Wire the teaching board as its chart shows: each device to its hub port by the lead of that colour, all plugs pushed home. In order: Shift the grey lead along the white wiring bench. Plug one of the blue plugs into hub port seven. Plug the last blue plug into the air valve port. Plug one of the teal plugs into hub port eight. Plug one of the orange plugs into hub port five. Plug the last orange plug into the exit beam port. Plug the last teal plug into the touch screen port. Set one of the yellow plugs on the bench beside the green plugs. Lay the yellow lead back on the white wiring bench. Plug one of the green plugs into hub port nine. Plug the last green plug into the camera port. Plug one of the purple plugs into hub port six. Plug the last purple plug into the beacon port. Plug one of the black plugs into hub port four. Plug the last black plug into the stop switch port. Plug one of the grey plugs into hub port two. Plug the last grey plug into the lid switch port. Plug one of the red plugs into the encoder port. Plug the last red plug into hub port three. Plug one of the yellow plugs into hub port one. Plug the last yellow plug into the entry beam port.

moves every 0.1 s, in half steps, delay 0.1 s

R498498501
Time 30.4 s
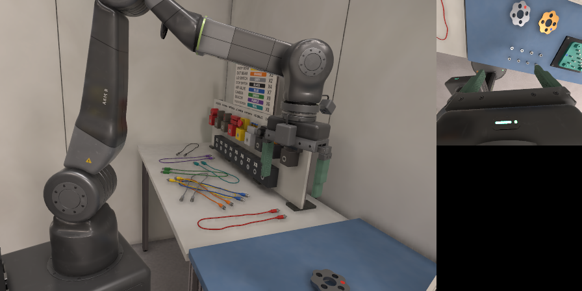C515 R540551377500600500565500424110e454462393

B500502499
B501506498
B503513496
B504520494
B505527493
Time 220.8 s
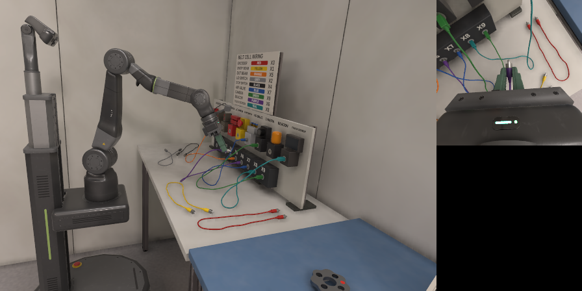C515 R518576524549587498495500400012e403495544

R618500518500450500500
R608502521500462500500
R587504520501476498500
R559504520501488498500
R527502513
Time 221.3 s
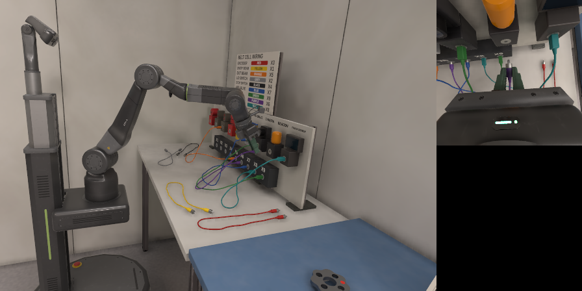C515 R551577529546587519537501407012e435510541

hold
hold
hold
hold
R496498500
hold
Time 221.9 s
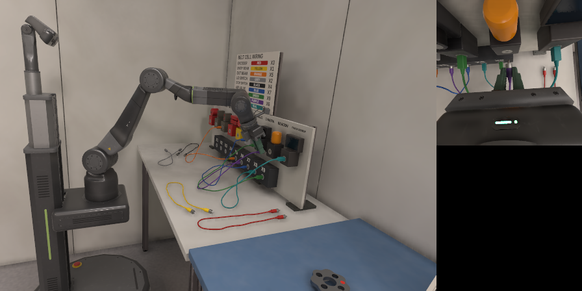C515 R553577530546587519537500407012e436510541

hold
hold
R508498507
R516498513498500499500
R519498512
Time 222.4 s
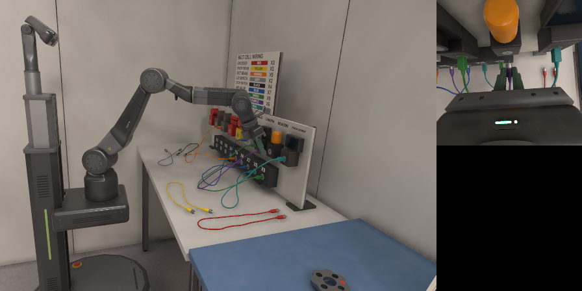C515 R554577531546587519537500407012e437511541

R515496511
R514496508
R514498508
R516498509501500498500
R518498509
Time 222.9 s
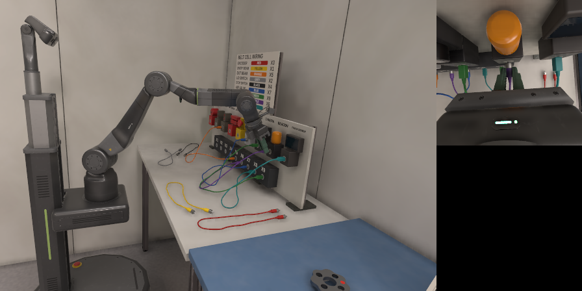C515 R558577532545587518537500407012e441514542

R518498509
R510498506
R503498503
R496498500
hold
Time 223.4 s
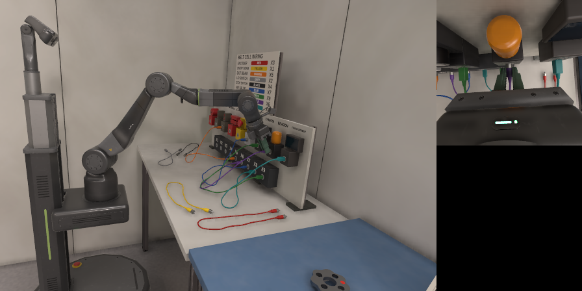C515 R559577533546587518537500407012e441514542

hold
hold
R495498502500500500518
hold
hold
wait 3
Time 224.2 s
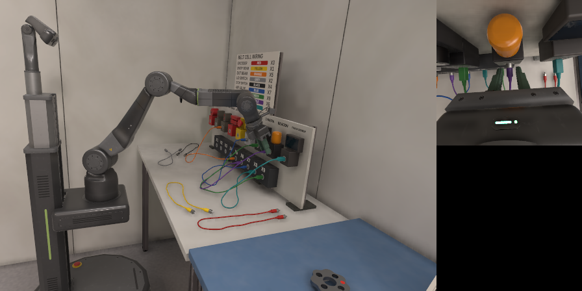C515 R558577533546587518537500407030e441514542

hold
hold
R477478493
R451460488
R415456496501508498500
R391468512500518500500
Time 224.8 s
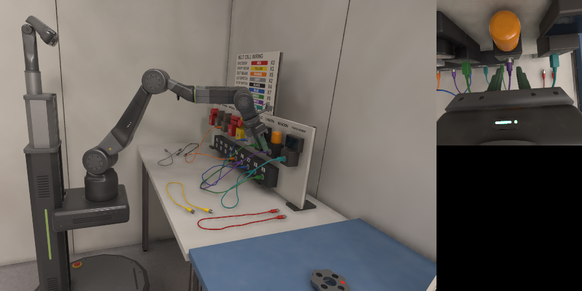C515 R554573531546587518537500407030e436510542

R382480540500526500500
R387494566499534502500
R400502586499540502500
R410504599500544500500
R417508607500546500500
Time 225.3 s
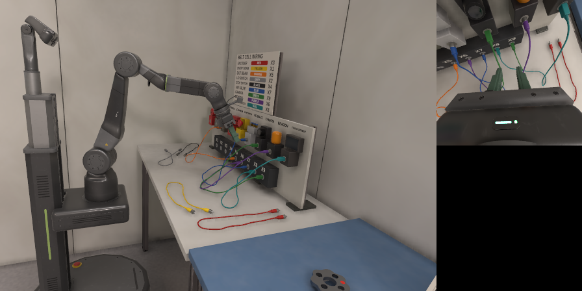C515 R524569544550587505510500401030e405496548

R423510609500550500500
R429514609502554501500
R434514609502554501500
R436516610502556501500
R437520611502558501500
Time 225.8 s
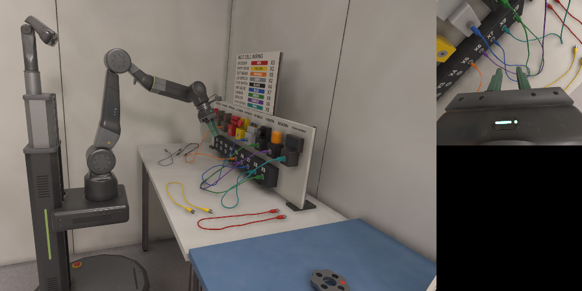C515 R502572577545586479458499409030e395494558

R439522611502558501500
R441522612502558501500
R441524612502558501500
R441528612501556503500
R443532613501556503500
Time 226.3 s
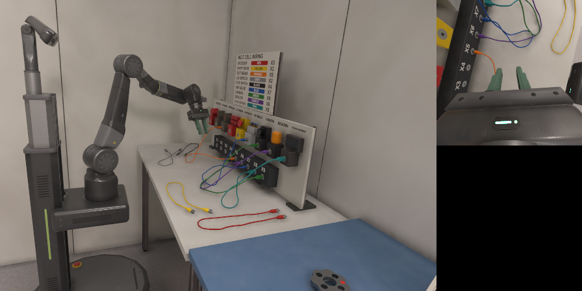C515 R487577605531586460420500440030e401499573

R443534613502556501500
R443540613502554501500
R444544611501550503500
R447552608501548503500
R449562604503544503500
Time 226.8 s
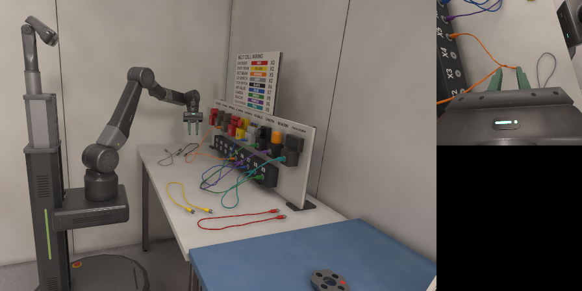C515 R469589639506586449401501490030e409516604

R456574592503538503500
R465580574502532501500
R477574545502524501500
R489560521504516502500
R495534507
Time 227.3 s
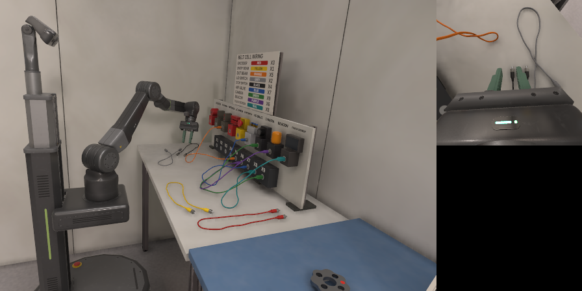C515 R460608659491586450402501520030e413530618

R499510502502502501500
hold
hold
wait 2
R500498496
R500498494
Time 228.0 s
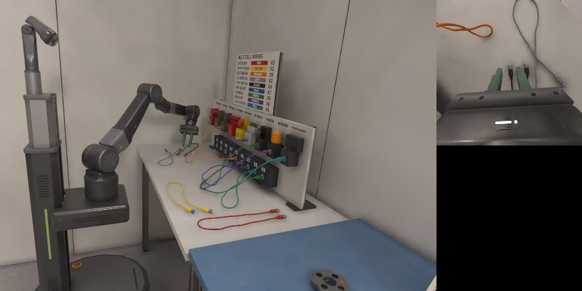C515 R460611660489587451402500522030e413530619

hold
hold
hold
R499520497
R496542498500498500500
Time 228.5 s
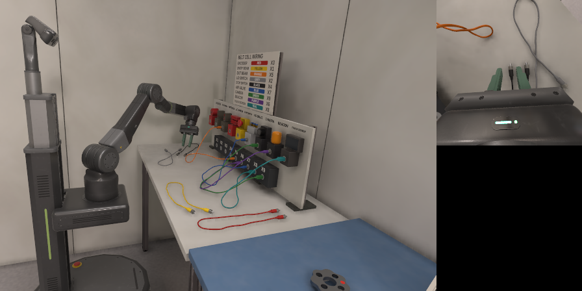C515 R460611660489587451402500522030e413530618

R496552498
R496548498
R497536497
R497524497500500500470
R499512497
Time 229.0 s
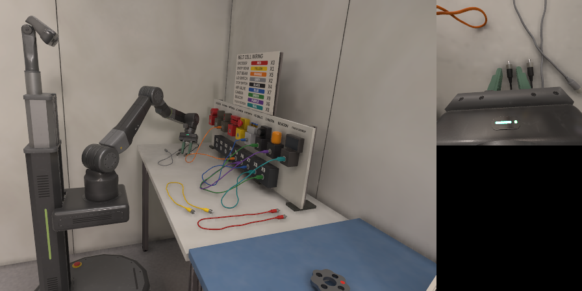C515 R459624659490586451402500521030e414534621

hold
hold
hold
hold
hold
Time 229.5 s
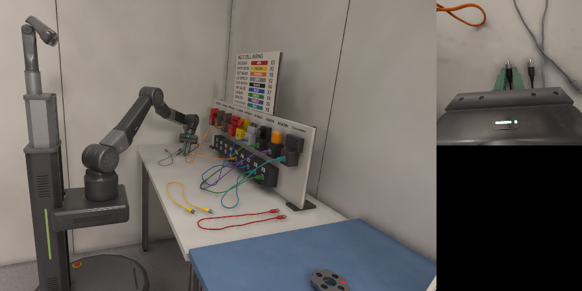C515 R459625659489586451402500521013e414535622

hold
R499468497500498500500
R500434494500492500500
R501408481500474500500
R503396467500456500500
R507396447500442500500
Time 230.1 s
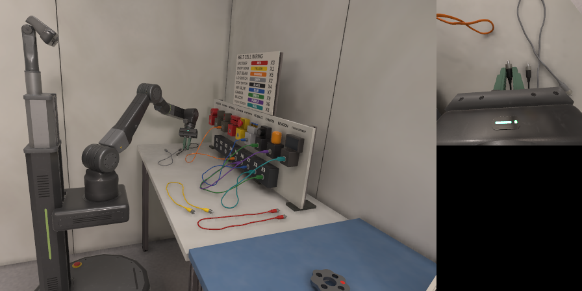C515 R460610657496586450400500507013e409525615

R512408429500432500500
R520426420500428500500
R529442414500426500500
R542462413500424500500
R554478416500422500500
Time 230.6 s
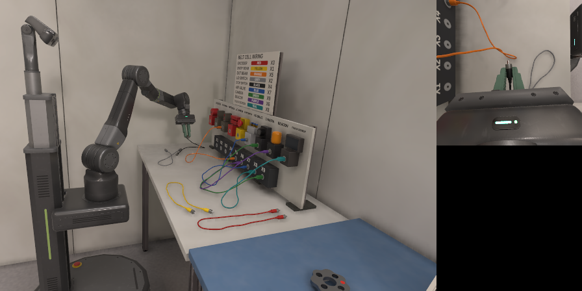C515 R464590639525587457414500450013e400507594

R566496423498422499500
R573512433501422498500
R581524445500422500500
R589534457500424500500
R596544472500426500500
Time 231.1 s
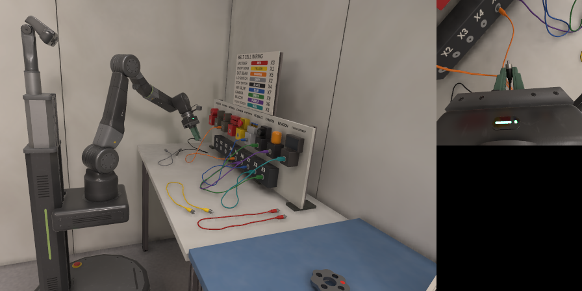C515 R486592619548587488478499402013e398498571

R599550486503430499500
R598554499503440499500
R593554510501450498500
R574544515500468500500
R552532515500486500500
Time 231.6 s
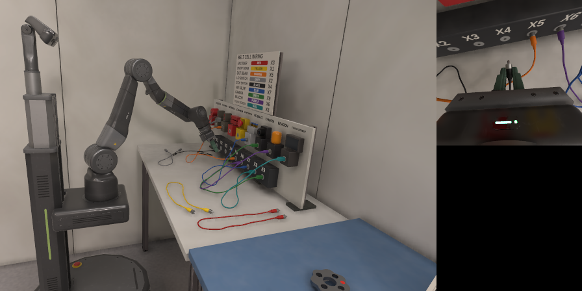C515 R511606617547587517534500406013e416504575

R527516509
hold
hold
hold
hold
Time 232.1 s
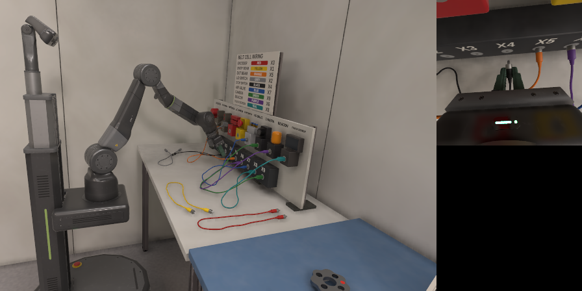C515 R516609619546587518537500407013e420506577

hold
hold
R497500501
hold
R498498499
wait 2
R511498505
R522500509
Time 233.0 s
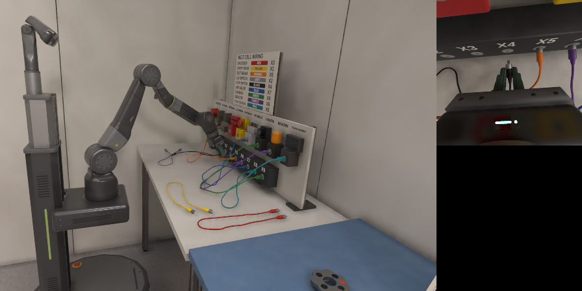C515 R517609620546587518537500407013e420507577

R524500510
R519498508
R514498503
R516498504
R519498508
